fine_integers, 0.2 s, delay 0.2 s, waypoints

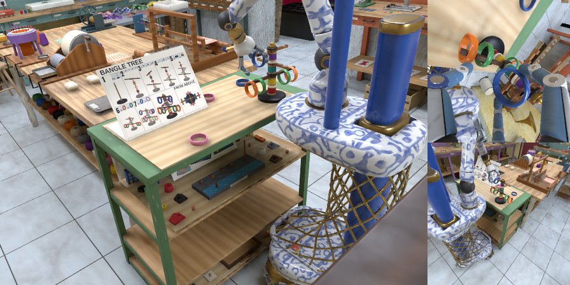R 407 23 1060, 1 -60 -80, -1 -80 60, 87, tips 0 -58 146, 43 23 147, -43 23 146. Base. Camera -625 1105 1560, 67 -53 -51, -65 -75 -7
40735,2326,106013,25019,-107,148,8736,0,-5815,14648,4293,2302,14653,-4257,2259,14628,0,0,0

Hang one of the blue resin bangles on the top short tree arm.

40615,1749,105003,24463,21,130,7290,0,-5843,14645,3443,2125,14582,-3401,2059,14565,1,-10,-2
